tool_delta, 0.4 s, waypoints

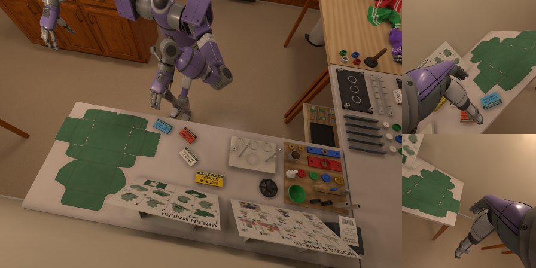R -604 667 772, 0 100 0, -41 0 -91, 96, tips 15 -12 123, 21 106 124, 4 106 125, -13 107 122. L -153 756 537, 0 100 0, 41 0 91, 96, tips 15 12 123, 21 -106 124, 4 -106 125, -12 -107 122. Base. Camera 1826, 5 91 42, 100 -5 0

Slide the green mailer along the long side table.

R500500500 L500500500 B520437532
